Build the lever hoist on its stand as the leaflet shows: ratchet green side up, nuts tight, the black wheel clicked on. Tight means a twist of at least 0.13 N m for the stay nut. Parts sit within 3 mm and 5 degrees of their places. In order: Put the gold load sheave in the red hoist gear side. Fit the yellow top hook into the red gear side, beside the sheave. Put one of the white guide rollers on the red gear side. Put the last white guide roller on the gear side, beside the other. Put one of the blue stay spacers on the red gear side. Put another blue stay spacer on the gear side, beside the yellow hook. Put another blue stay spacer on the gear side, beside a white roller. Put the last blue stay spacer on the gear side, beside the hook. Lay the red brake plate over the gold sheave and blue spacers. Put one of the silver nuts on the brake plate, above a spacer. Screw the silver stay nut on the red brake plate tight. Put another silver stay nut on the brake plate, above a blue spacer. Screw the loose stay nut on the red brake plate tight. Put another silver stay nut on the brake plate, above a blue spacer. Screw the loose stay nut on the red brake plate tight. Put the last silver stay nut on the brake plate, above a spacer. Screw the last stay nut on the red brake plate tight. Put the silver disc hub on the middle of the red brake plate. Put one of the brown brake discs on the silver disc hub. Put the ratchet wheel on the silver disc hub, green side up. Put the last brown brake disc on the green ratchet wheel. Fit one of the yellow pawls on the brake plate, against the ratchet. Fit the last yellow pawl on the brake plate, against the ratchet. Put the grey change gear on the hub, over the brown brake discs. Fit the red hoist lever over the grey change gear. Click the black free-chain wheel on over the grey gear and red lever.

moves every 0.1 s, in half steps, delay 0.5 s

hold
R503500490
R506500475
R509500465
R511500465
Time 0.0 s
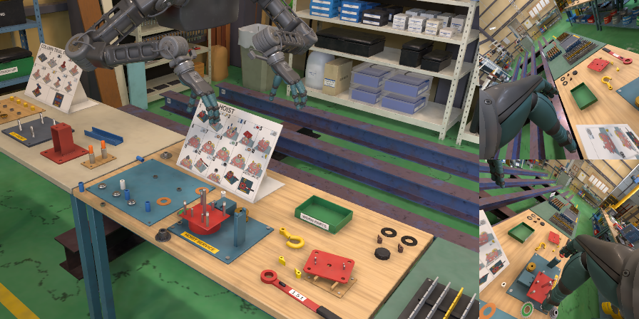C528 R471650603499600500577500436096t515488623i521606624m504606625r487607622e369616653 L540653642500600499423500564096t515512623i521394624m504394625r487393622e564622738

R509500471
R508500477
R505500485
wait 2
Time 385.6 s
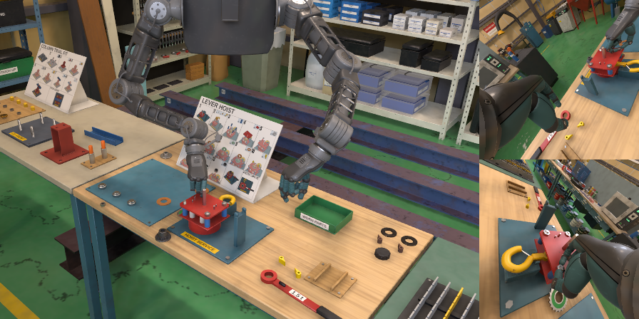C528 R469721596500600500513500401003t519535606i518563608m506544563r490543556e394660677 L539686541500600500593500537016t515475625i515430625m506457574r490460566e583620631

R496500502500490500500t500505497i501494497
R498500502500492500500t500499500i499500500m500499500
Rt500497500i499503500m500499500
Rt500495502i499504500
R498500500t500496501
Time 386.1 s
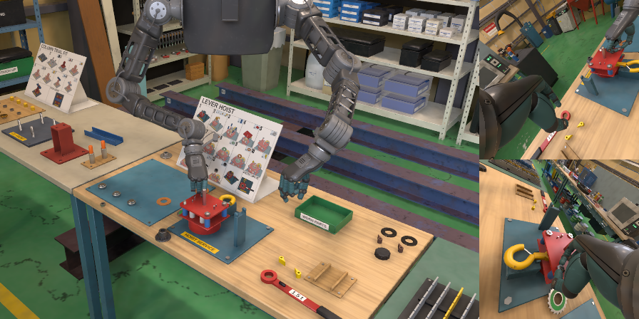C528 R469721596501600500518500402003t519535606i518563608m506544563r490543556e393659677 L539686541500600500593500537016t515475625i515430625m506457574r490460566e583620632

Rt500498500
Rt499498500i500499500m500500504r500499503
Rt499498500i500499500m500500506r500498506
Rt499498500m500499507r500498507
R502500498t499498500m500500506r500499506
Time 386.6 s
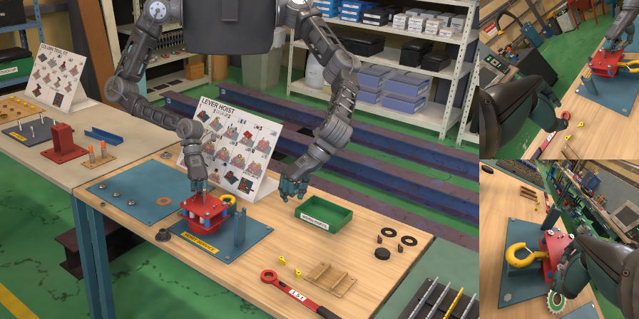C528 R468721596501600500523500403009t519532606i518566608m506544563r490543556e392658676 L538686541500600500593500537016t515475625i515430625m506457574r490460566e583620632

Rm500500505r500500504
hold
hold
R498498500500460502500r500500501
R496496500498422502500
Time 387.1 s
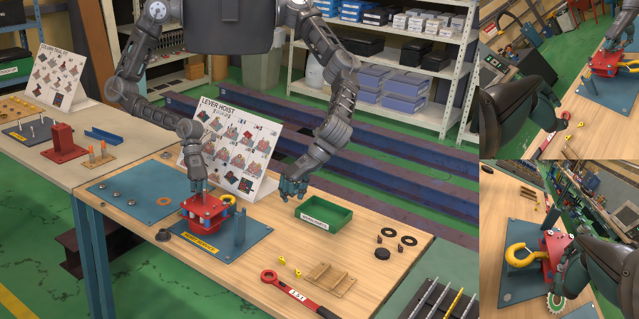C528 R468721596501600500522500403011t518529606i517566608m506543570r490540562e392658676 L538686541500600500593500537016t515475625i515430625m506457574r490460566e583620632

R490496497498404502500
R496498498500412500500t500505500i500495500
R500500498502440498500i500499500
R498500498502468498500
Ri500502500
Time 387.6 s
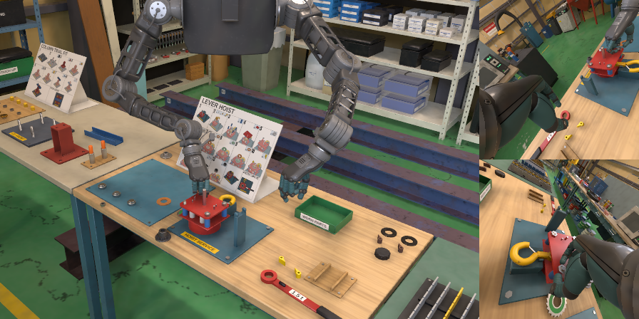C528 R469720596500600501538501408012t517528606i517566608m506543574r490540566e390657674 L539686541500600500593500537016t515475625i515430625m506457574r490460566e583620631

Rt500501500i500501500
Rt500501500
Rt500502500
Rt500502500
Rt500502500
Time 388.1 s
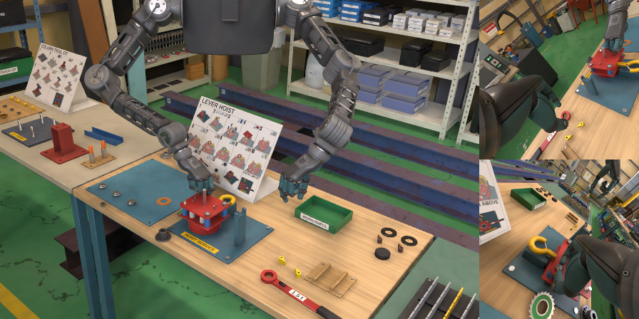C528 R468720595500600500580500440007t517532606i517566608m506543574r490540566e380644660 L538686541500600500593500537016t515475625i515430625m506457574r490460566e583620632

hold
R500500502
Rt500498500
Rt501501498i501495498r500500499
Rt501508495i502489495m500500497r500500497
Rt501510494i502487494
Rt501510495i502487494m500500497r500500497
R500500502500508500500t501511494i502486493m500500497r500500497
R498500502500524500500i503486493m500500497
R498500502500528500500t501512493i503485492m500500497r500500497e506518524
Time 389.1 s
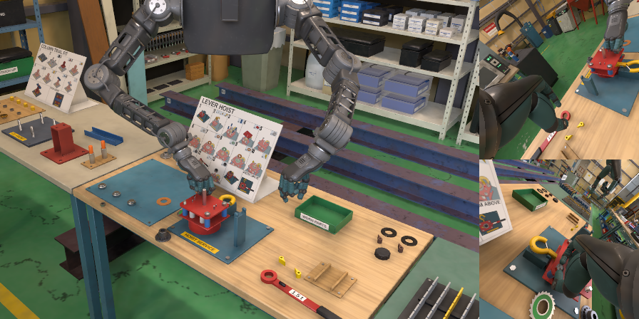C528 R468720595500600500580500440004t518536605i518565608m506543574r490540565e379644660 L538686541500600500593500537016t515475625i515430625m506457574r490460566e583620632

R498500502500518500500t500513493i503484492m500500497
Rt501513492i503484491m500500497r500501497
hold
Rt500513492i503483491m500501498r500501498
R500500504500502500500
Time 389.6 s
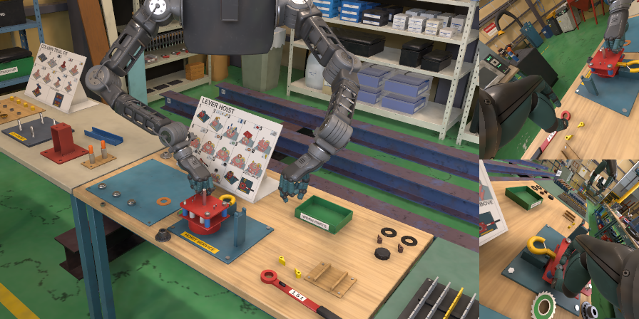C528 R468720595500600500574500433003t519536605i518565608m506544568r490541561e380645662 L538686541500600500593500537016t515475625i515430625m506457574r490460566e583620632

R500500504500516500500
R500502504500530500500i504483490m500501499r500501499
R500502504500526500500
hold
hold
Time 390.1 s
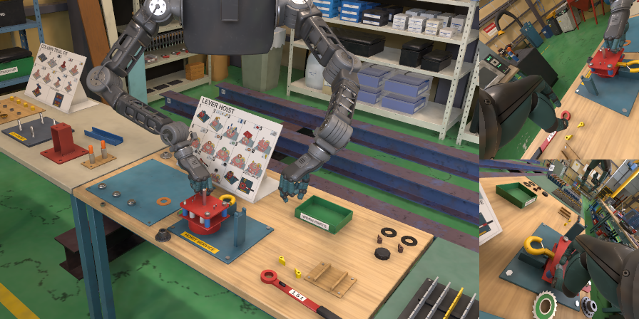C528 R468720595500600500570500429003t519537605i517564608m506544564r490542557e380646663 L538686541500600500593500537016t515475625i515430625m506457574r490460566e583620632

hold
R502502504500516500500t503514491i496485492
R500502504500530500500
R500502504500526500500
hold
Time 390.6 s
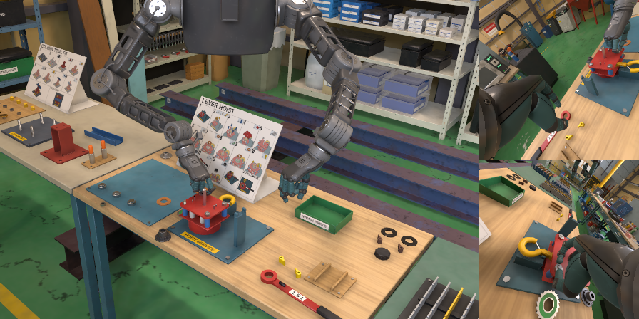C528 R468720595500600500559500419003t517536606i525563608m506545563r490543556e383650667 L538686541500600500593500537016t515475625i515430625m506457574r490460566e583620632

hold
hold
R496502500500502500500
R496502500500512500500
R496502500500522502500
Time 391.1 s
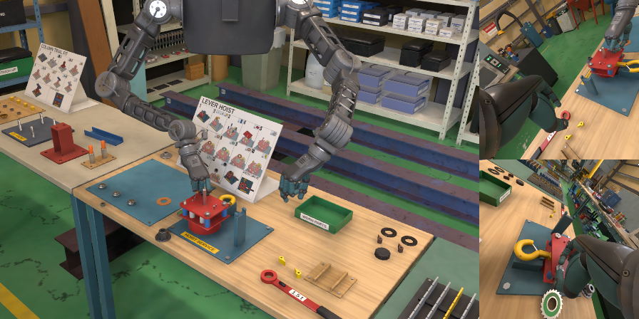C528 R468720596500600500546500411003t517536606i520563608m506545563r490543556e385653671 L539686541500600500593500537016t515475625i515430625m506457574r490460566e583620632

R498502502500528502500
R498502502500530500500e521516514
R496502502500530500500
R496502500500530500500
R496502500500530502500
R496502502500532502500t504515491i501485492
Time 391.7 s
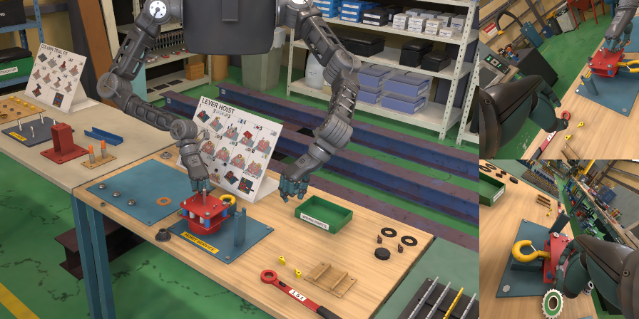C528 R468720596500600500540500408003t517536606i520563608m506545563r490543556e387655673 L539686541500600500593500537016t515475625i515430625m506457574r490460566e583620632

R498502500500532502500
R498502502500530500500
R498502500500530500500
R498502500500530500500
R498500500502530500500
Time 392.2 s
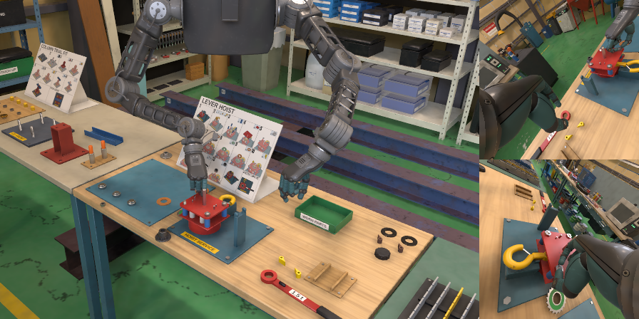C528 R468720596500600500515500401004t518536606i520563608m506545563r490543556e393659677 L539686541500600500593500537016t515475625i515430625m506457574r490460566e583620632

R498500500500528500500
R498500500500518500500
R498500500500508500500
hold
hold
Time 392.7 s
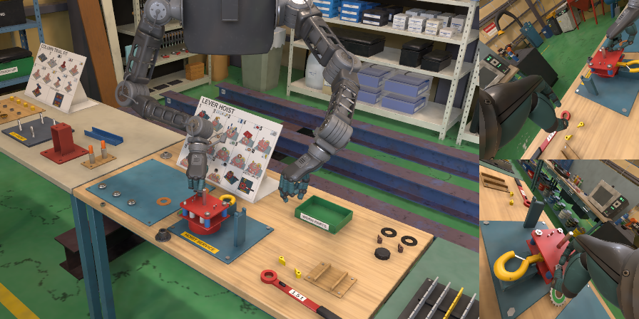C528 R468720596500600500488500401004t519536606i519563608m506545563r490543556e401663680 L539686541500600500593500537016t515475625i515430625m506457574r490460566e583620632

R498502500500496500500t501512493i501489495
R498502500500492500500t500504498i500496498
R498502500500488500500t500499500i500501500
R498502500500482500500t500497501i500503500
R498500500500458500500t500495502i500504500e450480483
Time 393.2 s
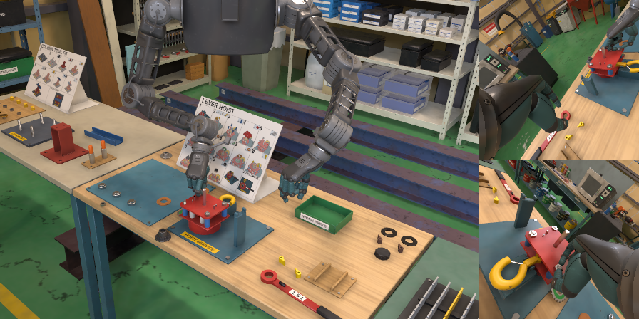C528 R468720596500600500475500403004t519536606i519563608m506545563r490543556e406665681 L539686541500600500593500537016t515475625i515430625m506457574r490460566e583620632

R502500500500430500500t500496501
R500498496500406500500t500496501i500501500m500499503r500499502
R502500498500394500500t499497500m500499505r500499505
R500498498500394498500i499499500m500500506r500498506
R500498498500402498500t498504499i499495500m500499508r500498508
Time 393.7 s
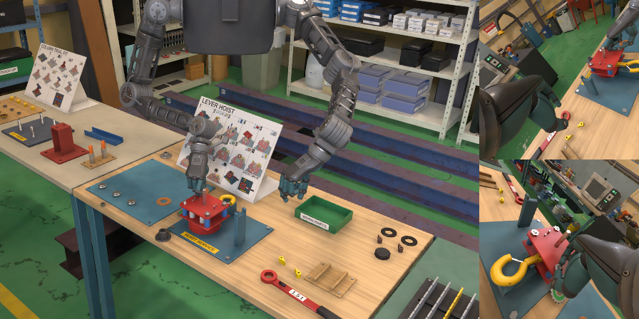C528 R468720596500600500483500402005t519535606i518564608m506545563r490543556e403664681 L538686541500600500593500537016t515475625i515430625m506457574r490460566e583620631

R498498498500432498500t499506499i500495500e461440433
R500498498500464498500t499505499i500501500
R500500502502486498500i500502500
hold
R500500500
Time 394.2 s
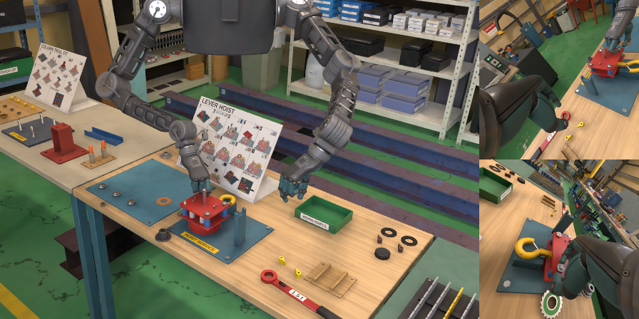C528 R468720596499600500555501417012t519529607i518567608m506544568r490541560e384652669 L538686541500600500593500537016t515475625i515430625m506457574r490460566e583620632

Rt500501500
hold
Rt500502500
R500500500500510500500
R500500500500526500500
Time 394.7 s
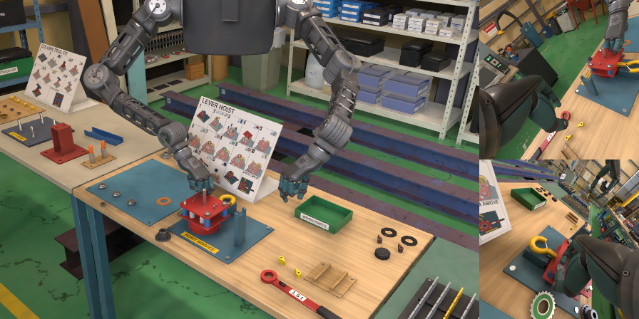C528 R468720595500600500579500439005t517534606i517566608m506543574r490540566e379643660 L538686541500600500593500537016t515475625i515430625m506457574r490460566e583620632

R502500502500530500500t500499500
Rt501500498i501495498r500501499
R498500498t501506495i501489495m500500497r500500497
Rt502512493i503486493r500500497
Rm500500497r500500497
R498502502500504500500t501513493i502486493m500500497r500500497
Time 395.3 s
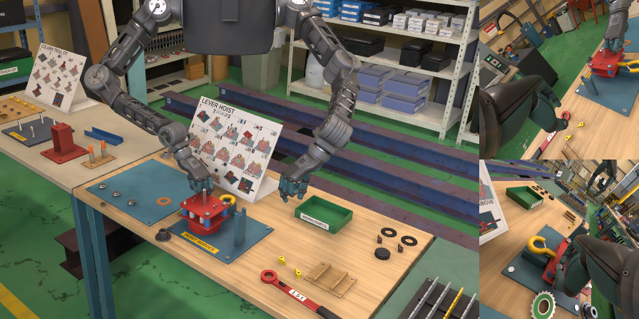C528 R468720595500600500574500433004t517536606i518566608m506543574r490540566e380645662 L538686541500600500593500537016t515475625i515430625m506457574r490460566e584620632

R500502502500518500500i501485492m500500497r500500497
R500502502500530500500t501514492i502484492m500500497r500500497
R498502500500524500500m500500497r500501497
R496502500
Rm500500497r500501498
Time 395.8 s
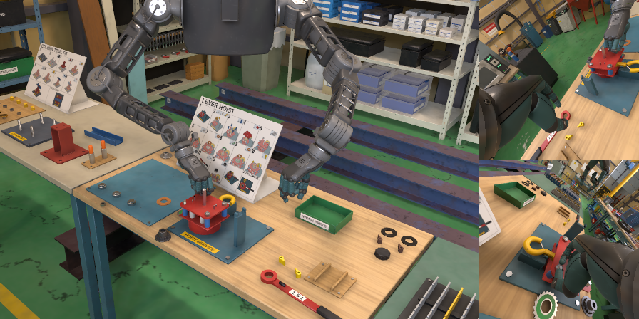C528 R468720595500600500569500428003t519536605i519564607m506543571r490540563e381647664 L538686541500600500593500537016t515475625i515430625m506457574r490460566e584620632

hold
hold
R496502500500508500500m500501498r500501499
R496502500500520500500
R496502500500522502500
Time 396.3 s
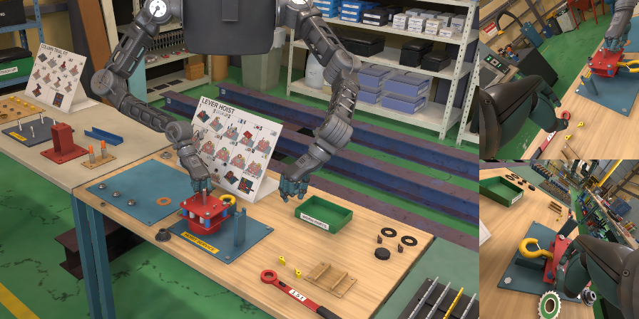C528 R468720596500600500558500418003t516536606i518564608m506543566r490541558e383650667 L539686541500600500593500537016t515475625i515430625m506457574r490460566e583620632

hold
hold
R496502500500504500500
R496502500500514500500
R496502500500522500500
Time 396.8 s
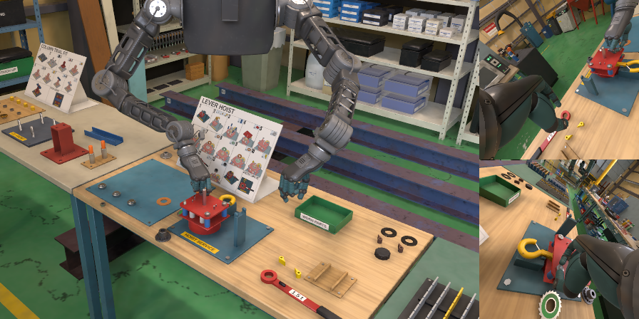C528 R468720596501600500553500415003t516536606i518564608m506544563r490542556e384651669 L539686541500600500593500537016t515475625i515430625m506457574r490460566e584620632

R496502500500518500500
hold
hold
R494502501500514502500
R494502501500524502500
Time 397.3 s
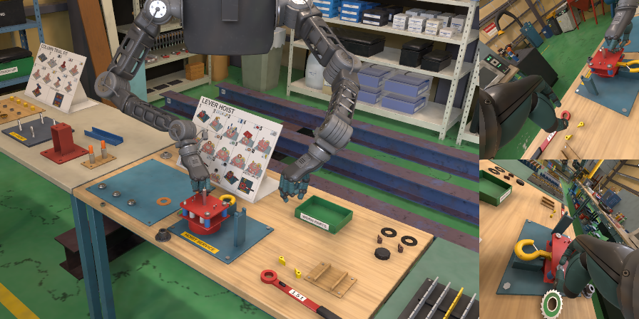C528 R468720596500600500546500411003t516536606i518564608m506545562r490542556e385653671 L539686541500600500593500537016t515475625i515430625m506457574r490460566e584620632

R494502501500520500500
hold
hold
R494502501500514502500
R494502501500524502500
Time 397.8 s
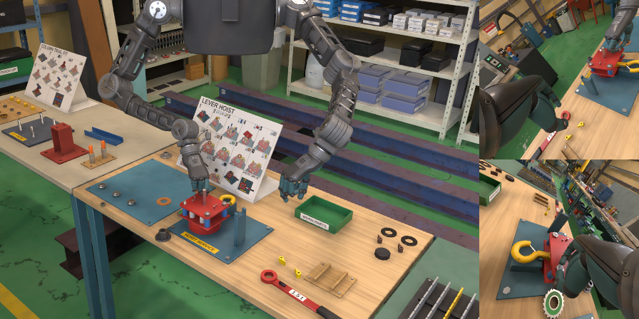C528 R468720596500600500536500407003t516536606i518564608m506545562r490542556e388655673 L539686541500600500593500537016t515475625i515430625m506457574r490460566e584620632

R494502501500522502500
Rt505515491m500501500r500501500
hold
hold
R498500500500500500500
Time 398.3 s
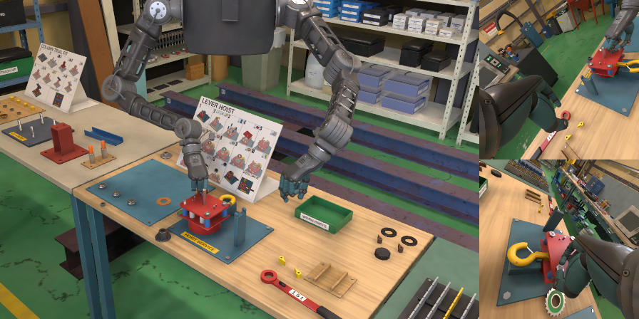C528 R469720596500600500526500404003t516536606i518564608m506545562r490542556e390658675 L539686541500600500593500537016t515475625i515430625m506457574r490460566e584620632

hold
hold
hold
R500500500500500500500
hold
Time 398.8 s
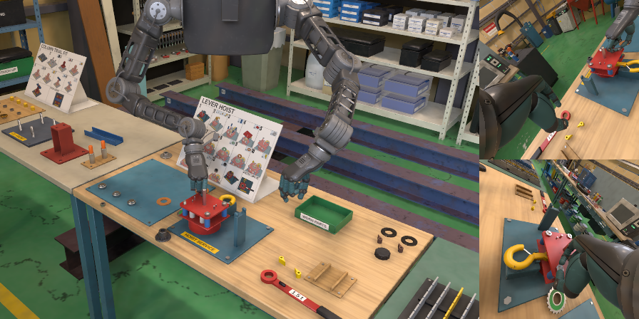C528 R469720596500600500518500402004t516536606i518564608m506545562r490543556e393659677 L539686541500600500593500537016t515475625i515430625m506457574r490460566e584620632

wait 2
R496500500500494500500t504511494i502489494
R494500501502486500500t501503499i500496499
R494500499502488500500t500498500i500501500
Rt499496501i499504500
hold
R502500502t500495500i500501500m500499503r500499502
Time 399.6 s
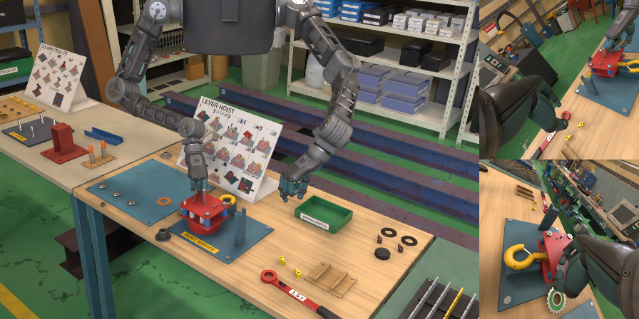C528 R469720596500600500519500402004t516536606i518564608m506545562r490543556e393659677 L538686541500600500593500537016t515475625i515430625m506457574r490460566e583620632

Rt501496500m500499506r500498506
Rt501496500i500499500r500497507
R500496500m500500506r500498506
R500478500m500500505r500499504
R500456500m500499505
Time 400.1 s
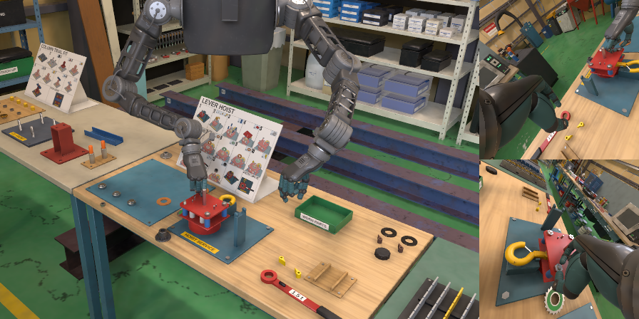C528 R468720596500600500525500403008t516533606i518567608m506545562r490543556e390658675 L538686541500600500593500537016t515475625i515430625m506457574r490460566e583620632

R500438500
R500432500r500500501
R500436500
R500444500
R500458500
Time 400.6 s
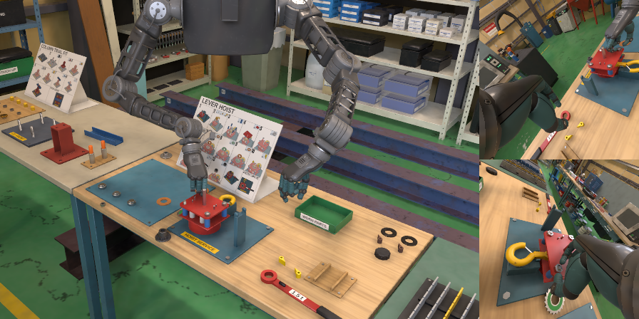C528 R468718596500600500525500403012t517528606i518566608m506544571r490540564e390657675 L538686541500600500593500537016t515475625i515430625m506457574r490460566e584620632

R500470500
R500486500
hold
hold
hold
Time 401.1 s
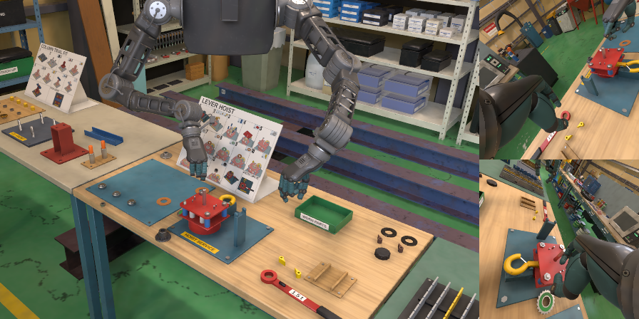C528 R468703596500600500525500403012t517528606i518566608m506543574r490540566e388656674 L538686541500600500593500537016t515475625i515430625m506457574r490460566e583620632

R500500500e511512513
Re529526533
R502500500e545534548
Re553534551
R500500498e553532547
Re535520531
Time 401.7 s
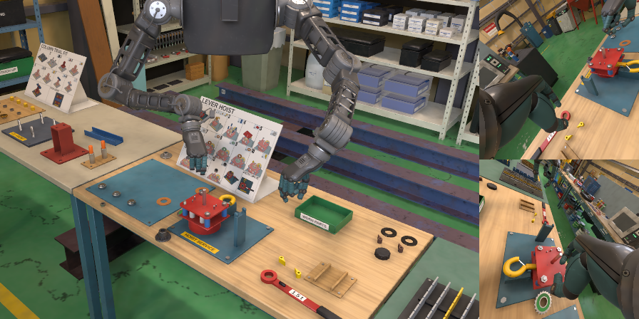C528 R468699596500600500525500403012t517528606i518566608m506543574r490540566e387655673 L538686541500600500593500537016t515475625i515430625m506457574r490460566e584620632

hold
R498498498
hold
hold
hold
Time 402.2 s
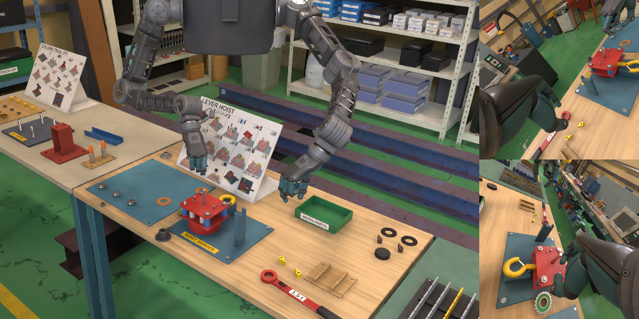C528 R468699596500600501525501403012t517528606i518566608m506543574r490540566e397662683 L538686541500600500593500537016t515475625i515430625m506457574r490460566e583620632

R476504504498496500500t500497500i499502500
R449510509498490500500
R419518516500484500500
R405520517500480500500
R393524518500474500500
R389526521500470500500
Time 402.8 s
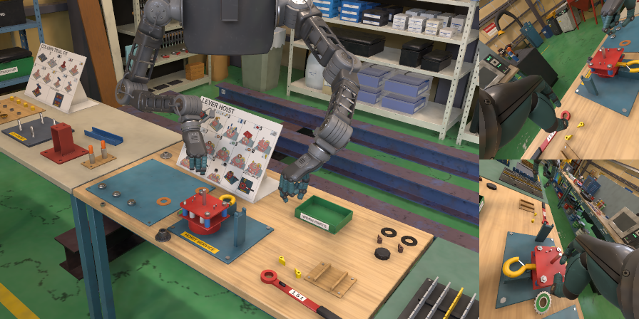C528 R468699596500600501525501403012t517528606i518566608m506543574r490540566e399663684 L538686541500600500593500537016t515475625i515430625m506457574r490460566e583620632

R387528521500468500500
R391528520502466500500
R391530518502464500500
R391530518500462500500
R393532518500464500500
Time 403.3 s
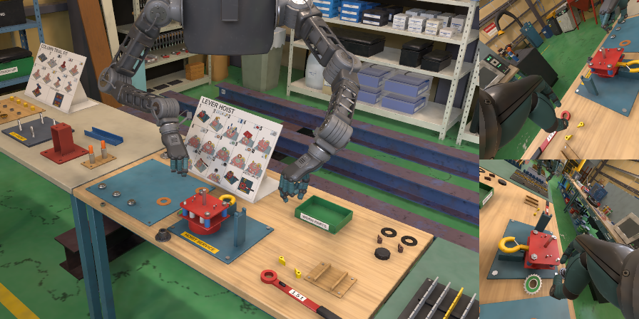C528 R449703599500600500539500408016t517525606i517568608m506543574r490540566e380653690 L538686541500600500593500537016t515475625i515430625m506457574r490460566e583620632

R397532518500466500500e468432483
R399536516500468500500e485466493
R401538517500466500500e497494506
R403540517500468500500
R407544517500470498500
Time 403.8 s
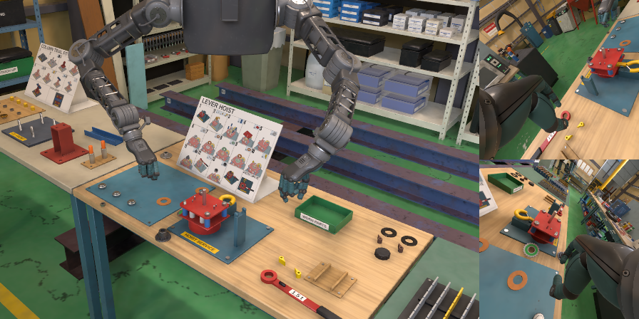C528 R421710604500600500565500424016t517525606i517569608m506543574r490540566e357627689 L538686541500600500593500537016t515475625i515430625m506457574r490460566e583620632

R419548516500474500500
R431550513500478500500
R448548507500484502500
R464546505500490500500
R482540504500492502500
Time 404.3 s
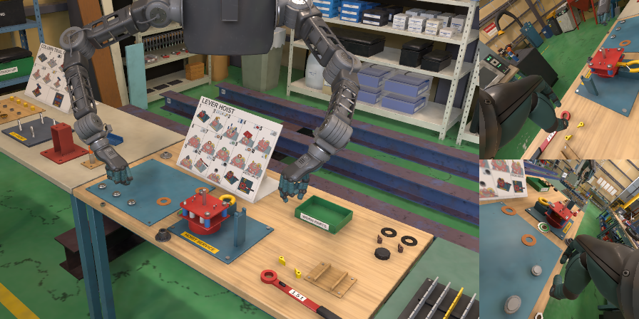C528 R395719608499600500584500446016t517525606i517568608m506543574r490540566e353619688 L538686541500600500593500537016t515475625i515430625m506457574r490460566e584620632

R494530501
R498516498
R500506500500500500500
hold
hold
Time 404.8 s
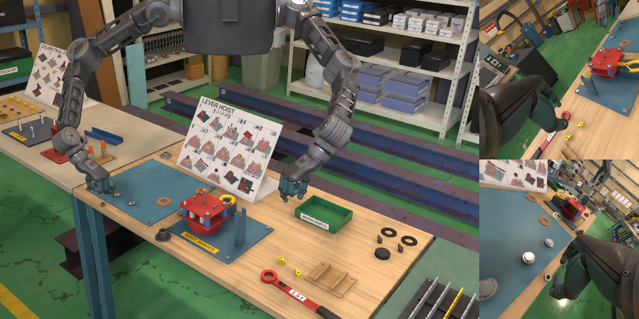C528 R379731610500600499592500461016t517525606i517569608m506543574r490540566e359630688 L538686541500600500593500537016t515475625i515430625m506457574r490460566e584620632

R500500500
hold
hold
hold
hold
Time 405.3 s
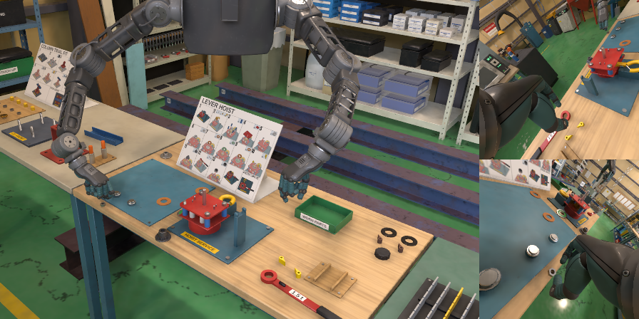C528 R379735611500600499593500462016t517525606i517569608m506543574r490540566e361633687 L538686541500600500593500537016t515475625i515430625m506457574r490460566e584620632

R498500500
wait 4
R502504500
R502508500500498500500
R504510500
R504510500
R504510500
R502510500
R502510500500498500500
